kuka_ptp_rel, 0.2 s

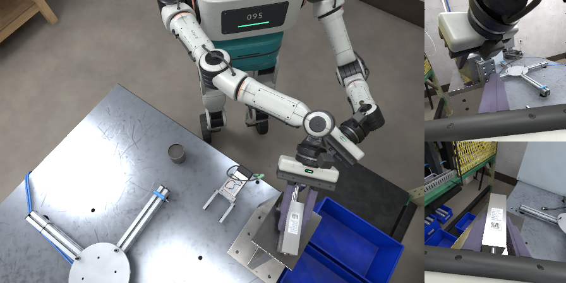R joints 99 -14 -86 32 -141 78 71, 762 -35 369, 77 -33 -54, -40 -92 0, 36. L joints 47 20 -23 87 -95 54 -38, 640 19 351, 47 -87 -12, -88 -48 0, 0. Torso joints 391. Camera 797 -206 1085, -37 2 -93, 16 99 -4

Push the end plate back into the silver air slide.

R: PTP_REL {A1 -0.01, A2 -0.01, A3 0.00, A4 -0.05, A5 0.01, A6 -0.03, A7 -0.03}
R: GRIP(25.9)
L: PTP_REL {A1 1.75, A2 -1.47, A3 -0.52, A4 -3.59, A5 0.41, A6 -0.12, A7 -1.86}
